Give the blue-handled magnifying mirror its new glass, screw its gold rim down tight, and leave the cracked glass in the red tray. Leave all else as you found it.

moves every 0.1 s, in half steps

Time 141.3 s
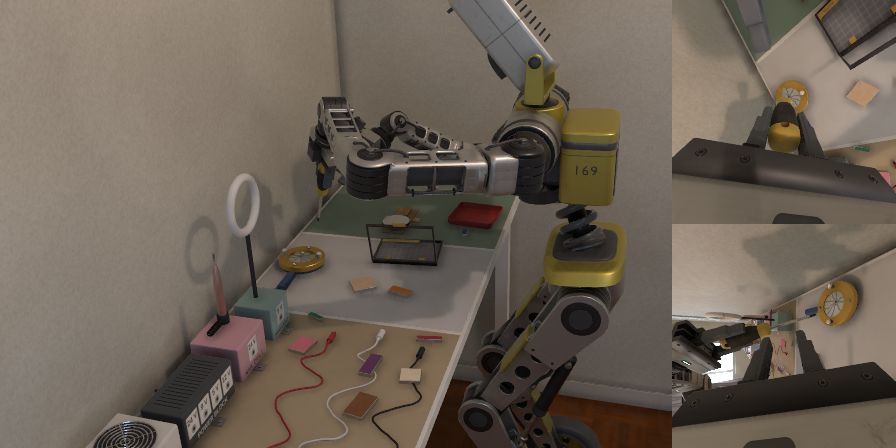C524 R488683719433539437490579560034e588695765 L479673696483591537532541415032e506634605

R470596466573466552500 L496508480454578514500
R467598462572464550500 L494510481457580507500
R468592464570464548500 L494508481458580503500
R471576469560466542500 L496510482463574498500
R479558478551472536500 L499510486470566494500
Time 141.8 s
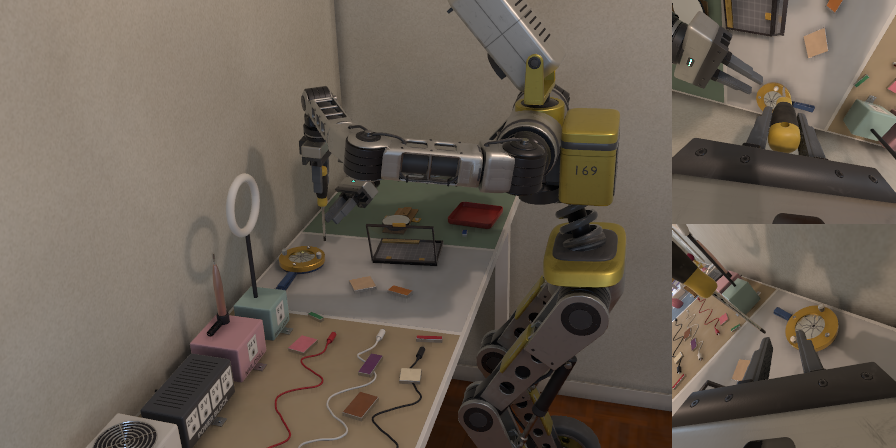C524 R479707710434548443443518580034e584696761 L478676691497600508463506407032e506630619

R487536486536480525500 L498508490480548494500
R494518493523488513500 L499506494489530496500
R498504498511494506500 L500504498494514499500
hold
L500500500
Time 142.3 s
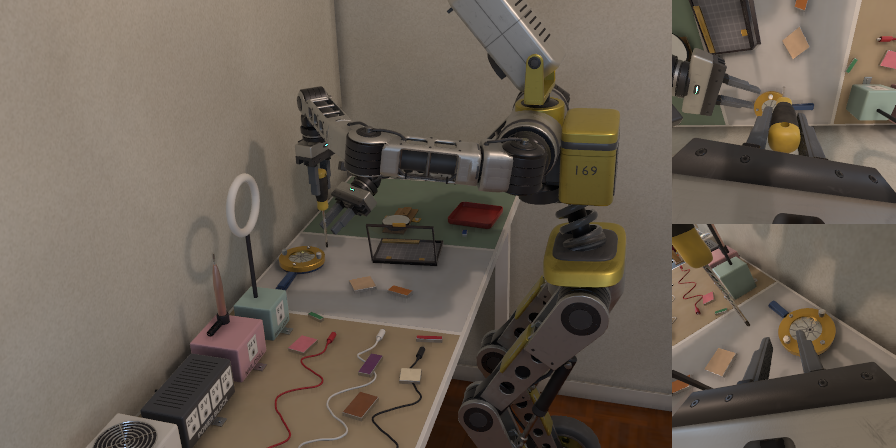C524 R478711709434550445436500577034e583696760 L478677690500600500445500416032e506630624

hold
hold
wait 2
R492514491
R484532483
R476546476
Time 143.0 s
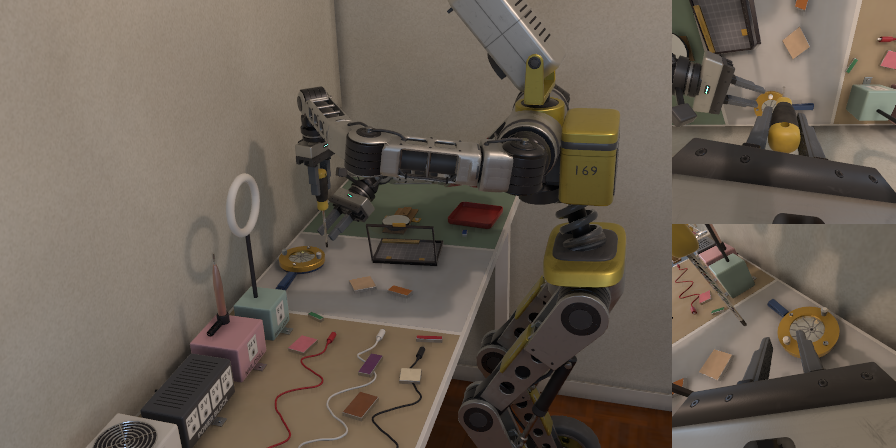C524 R476716707434550445436500577034e581696758 L478677690500600500446500416032e506630624

R472552475500498502500
R477542478
R484528485500500500500
R490518492
R493514495500500500466
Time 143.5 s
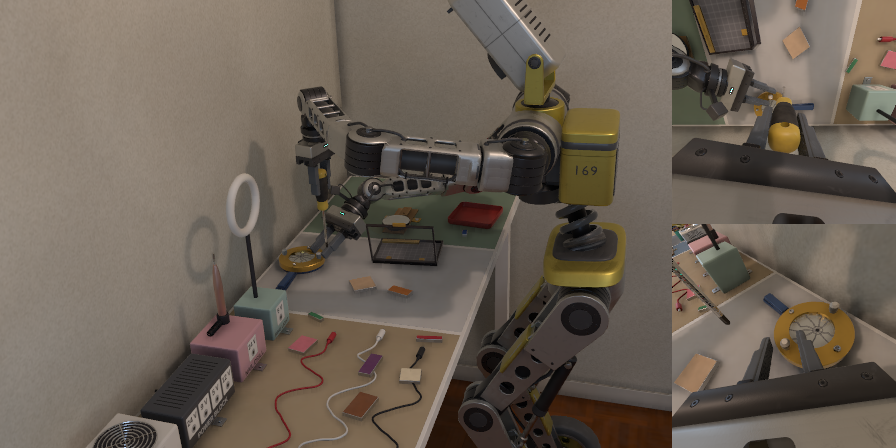C524 R471724702434550444435500576034e577697752 L478677690500600500446500416032e506630624

R495506497
hold
hold
R500496500
R500482500
R507464503
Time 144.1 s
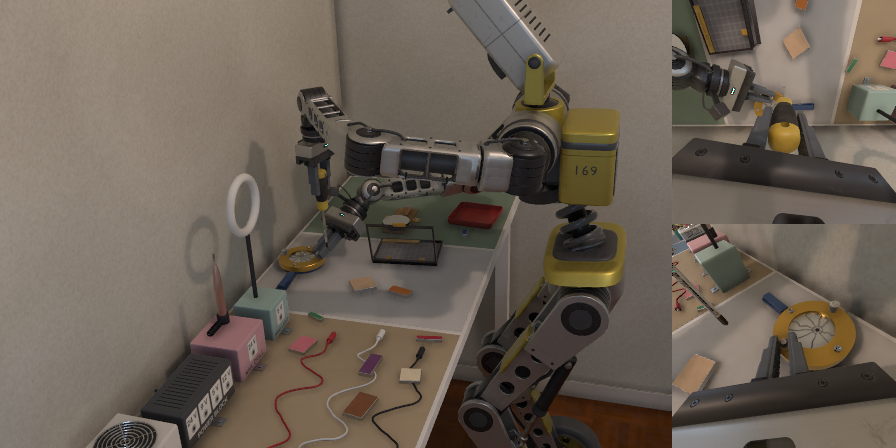C524 R471724702434550444435500576012e577697751 L477677690500600500446500416032e506630624

R529456512500498502500e522502524
R554458521500494500500e541506536
R569474526498492500500
R575488527498492502500
R578506528500492502500
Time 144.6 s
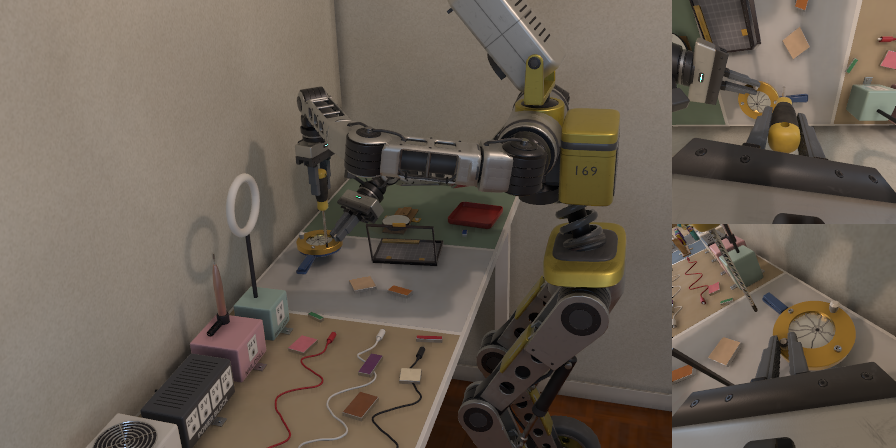C524 R485716707437550441432500573012e588698761 L477677690500600500446500416032e506630624

R573514527500492500500 L503498503
R560530522498492500500 L508498519
R542540513 L515496540
R520536508500498500500 L524494573
R507526503 L533494597
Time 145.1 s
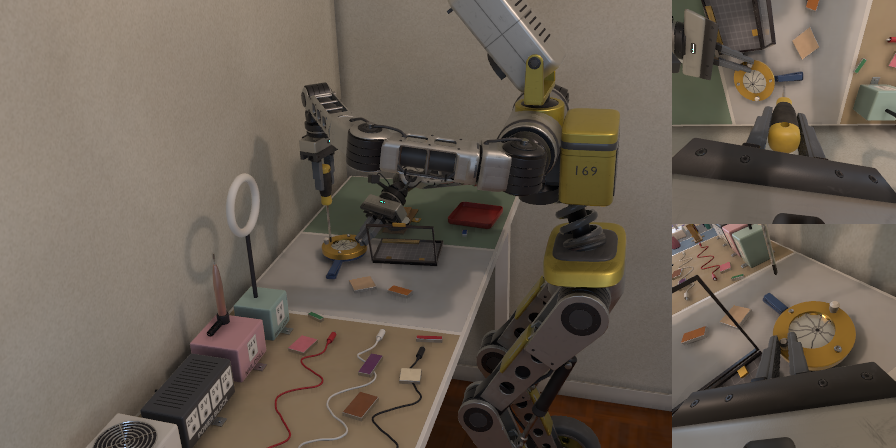C524 R499724712440550438428500569012e601699766 L481676698500600500446500416032e507630632

R500520500502498500500 L540500610
R500518500 L540508608
R502516500503500497500 L533524595
L525534577
L514534548
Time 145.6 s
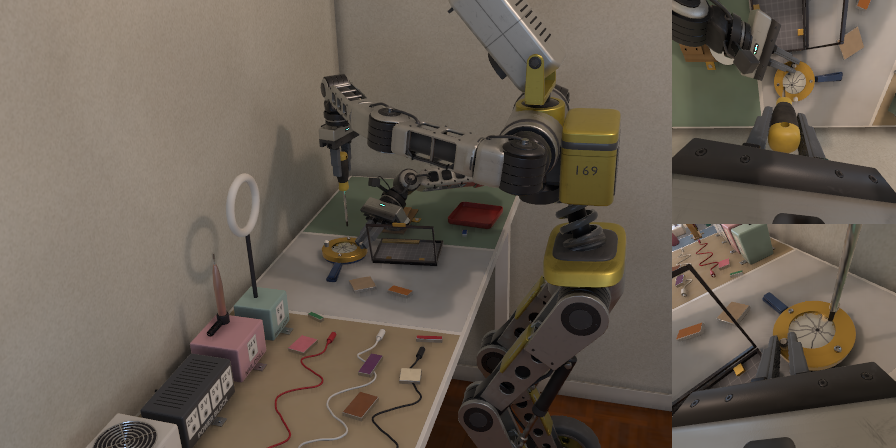C524 R498725712440550438428499569012e601699766 L490680725500600500446500416032e519632660

L507528521
L499516506
hold
hold
hold
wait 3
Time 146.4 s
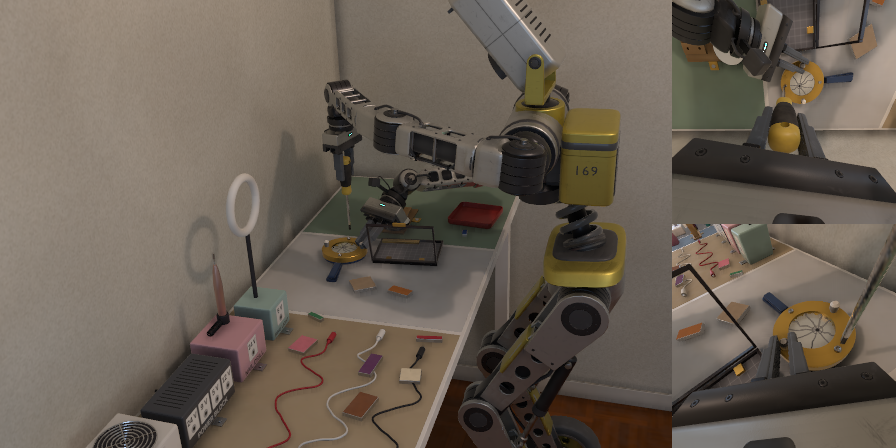C524 R498725712440550438428499569012e601699766 L491684728500600500446500416032e521634662

L498510498
L495518497
L493522497
L494520499
L498520500
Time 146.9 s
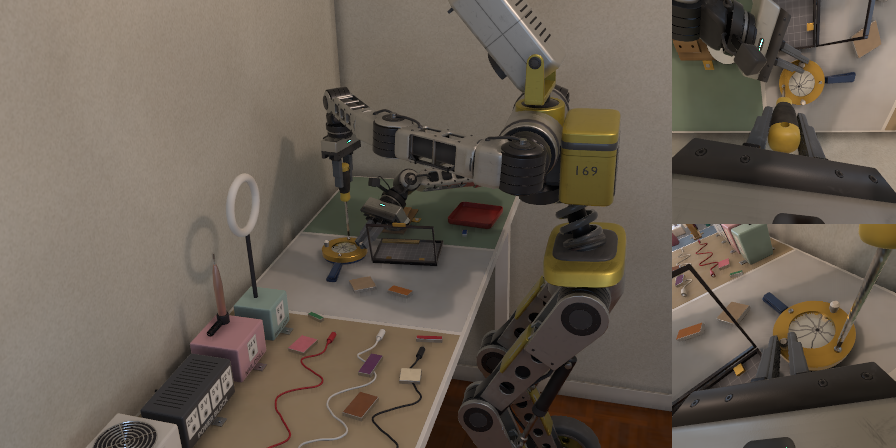C524 R498725712440550438428499569012e601699766 L490689727500600500446500416032e520636662

L500520500500494500500
L498512500500458500500
L500508498500418498500
L500506498500400500500
L502506498500396500500
